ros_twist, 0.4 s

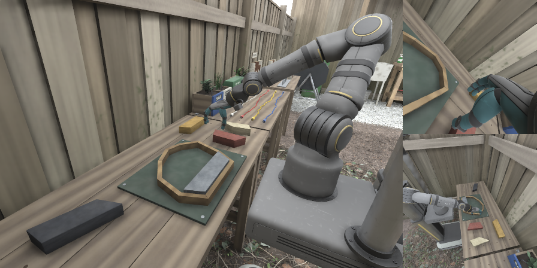R 410 -158 950, 13 -5 -99, 99 -3 13, 60, tips 13 3 105, 18 76 106, 3 75 105. Base. Camera 116 556 1260, 40 -81 -42, -89 -45 3

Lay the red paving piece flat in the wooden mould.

twist: {linear: {x: 0.058, y: -0.081, z: -0.003}, angular: {x: 0.15, y: 0.12, z: -0.92}}
gripper: {position: 0.074}
thumb: {thumb_x: 0.000, thumb_y: -0.015, thumb_z: 0.000}
index: {index_x: 0.000, index_y: 0.016, index_z: 0.000}
middle: {middle_x: 0.000, middle_y: 0.017, middle_z: 0.003}
cmd_vel: {linear: {x: 0.000, y: 0.000}, angular: {z: 0.000}}
